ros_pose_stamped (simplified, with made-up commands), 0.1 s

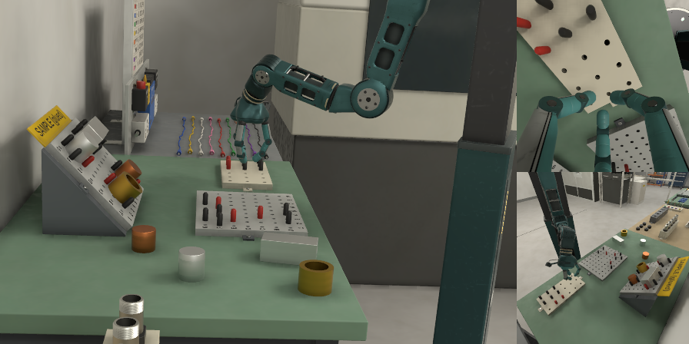R 474 -18 79, 0 0 -100, -82 57 0, 24, tips 0 -20 152, 18 10 152, -17 10 152. Base. Camera -238 1686 499, 36 -90 -24, -92 -38 6
pose: {position: {x: 0.4741, y: -0.0182, z: 0.0792}, orientation: {x: -0.465, y: 0.885, z: 0.002, w: 0.001}}
gripper: {position: 0.0238}
thumb: {thumb_x: 0.0000, thumb_y: -0.0200, thumb_z: 0.1522}
index: {index_x: 0.0177, index_y: 0.0102, index_z: 0.1519}
middle: {middle_x: -0.0175, middle_y: 0.0101, middle_z: 0.1523}
base: {forward: 0.0000, left: 0.0000, turn_left: 0.000}

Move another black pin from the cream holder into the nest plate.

pose: {position: {x: 0.4756, y: -0.0687, z: 0.0791}, orientation: {x: -0.465, y: 0.885, z: -0.002, w: 0.000}}
gripper: {position: 0.0243}
thumb: {thumb_x: 0.0000, thumb_y: -0.0201, thumb_z: 0.1522}
index: {index_x: 0.0183, index_y: 0.0107, index_z: 0.1521}
middle: {middle_x: -0.0174, middle_y: 0.0106, middle_z: 0.1523}
base: {forward: 0.0002, left: 0.0000, turn_left: 0.000}
